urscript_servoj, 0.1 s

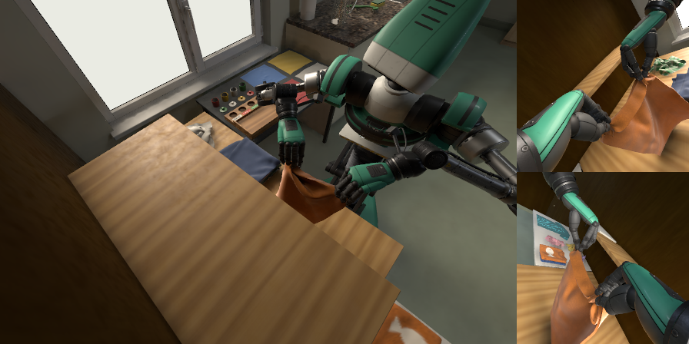R joints 65 57 -29 124 81 -67 11, 482 -111 366, 28 29 -92, 63 66 40, 0, tips 13 36 125, 22 51 126, 2 53 127, -12 43 120, -28 48 109. L joints 98 56 -67 123 72 -56 34, 496 46 372, 31 -26 -91, -70 59 -41, 0, tips 14 -39 125, 22 -50 126, 5 -50 125, -12 -47 122, -28 -49 109. Torso joints 225. Base. Camera 879 113 949, -41 -41 -81, -65 76 -6
servoj([1.1358, 0.9885, -0.5059, 2.1681, 1.4078, -1.1625, 0.1897]) # right
rq_move(254) # right
set_thumb([0.013, 0.036, 0.125]) # right
set_index([0.022, 0.051, 0.126]) # right
set_middle([0.002, 0.053, 0.127]) # right
set_ring([-0.012, 0.043, 0.120]) # right
set_little([-0.028, 0.048, 0.109]) # right
servoj([1.7129, 0.9781, -1.1610, 2.1550, 1.2520, -0.9767, 0.5976]) # left
rq_move(255) # left
set_thumb([0.014, -0.039, 0.125]) # left
set_index([0.022, -0.050, 0.126]) # left
set_middle([0.005, -0.050, 0.125]) # left
set_ring([-0.012, -0.047, 0.122]) # left
set_little([-0.028, -0.049, 0.109]) # left
set_torso([0.225])
set_base([0.000, 0.000, 0.0000])

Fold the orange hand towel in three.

servoj([1.1466, 1.0095, -0.4420, 2.2131, 1.3950, -1.1262, 0.2650]) # right
rq_move(255) # right
set_thumb([0.022, 0.085, 0.096]) # right
set_index([0.017, 0.024, 0.111]) # right
set_middle([0.005, 0.037, 0.118]) # right
set_ring([-0.011, 0.043, 0.119]) # right
servoj([1.7335, 1.0041, -1.1045, 2.1968, 1.2232, -0.9605, 0.6607]) # left
set_thumb([0.021, -0.084, 0.097]) # left
set_index([0.018, -0.023, 0.111]) # left
set_middle([0.005, -0.037, 0.118]) # left
set_ring([-0.013, -0.047, 0.122]) # left
